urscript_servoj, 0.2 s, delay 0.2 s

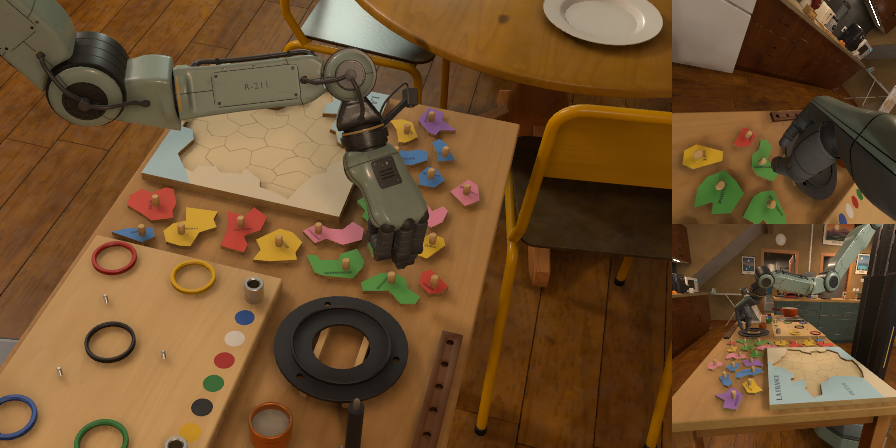R joints -9 32 65 -34 -82 67, 743 -3 83, 0 0 -100, 54 -84 0, 9, tips 20 36 149, 21 76 150, 8 53 90, -13 49 80. Torso joints 682. Base. Camera 690 -954 1019, -2 73 -68, 100 7 4
servoj([-0.1565, 0.5514, 1.1374, -0.5953, -1.4296, 1.1670])
rq_move(234)
set_thumb([0.020, 0.036, 0.149])
set_index([0.021, 0.076, 0.150])
set_middle([0.008, 0.053, 0.090])
set_ring([-0.013, 0.049, 0.080])
set_torso([0.682])
set_base([0.000, 0.000, 0.0000])

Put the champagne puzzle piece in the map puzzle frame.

servoj([-0.1728, 0.5936, 1.0083, -0.6187, -1.4136, 1.3024])
set_middle([0.008, 0.053, 0.089])
set_ring([-0.013, 0.048, 0.080])
